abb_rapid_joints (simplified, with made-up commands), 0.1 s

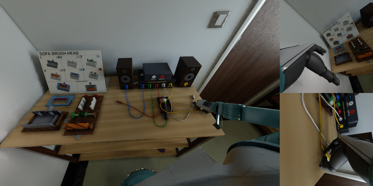R joints 101 113 -134 120 4 -27 41, 322 -543 1, 12 -46 -88, 97 25 0, 8, tips 18 30 106, 18 64 108, 6 43 74. L joints 101 73 -38 114 88 -110 36, 418 379 418, 0 0 -100, -100 0 0, 96, tips 15 12 123, 21 -106 124, 4 -106 125. Torso joints 257. Base. Head -23 47. Camera 161 -31 531, 63 -27 -73, -39 -92 0
T_ROB_R: MoveAbsJ [101.1,112.5,-134.3,119.8,3.8,-26.8,41.0], v10, fine, tool0;
T_ROB_R: g_MoveTo 8.5;
T_ROB_R: Set_thumb [17.7,30.2,106.4];
T_ROB_R: Set_index [17.8,64.0,108.0];
T_ROB_R: Set_middle [6.3,43.2,74.2];
T_ROB_L: MoveAbsJ [101.0,73.0,-38.2,113.6,87.5,-109.5,35.5], v10, fine, tool0;
T_ROB_L: g_MoveTo 96.0;
T_ROB_L: Set_thumb [15.2,12.0,123.1];
T_ROB_L: Set_index [21.2,-105.6,124.2];
T_ROB_L: Set_middle [4.1,-106.2,125.3];
Set_torso [257.5];
Set_base [0.0,0.0,0.0];
Set_head [-23.2,47.0];

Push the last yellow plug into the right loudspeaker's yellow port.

T_ROB_R: MoveAbsJ [101.0,112.6,-134.2,119.8,3.9,-26.9,40.9], v10, fine, tool0;
T_ROB_R: g_MoveTo 4.2;
T_ROB_R: Set_thumb [17.7,33.0,106.3];
T_ROB_R: Set_index [18.2,59.1,108.0];
T_ROB_R: Set_middle [6.3,43.3,74.4];
Set_base [0.0,-0.1,0.0];
Set_head [-23.0,47.0];
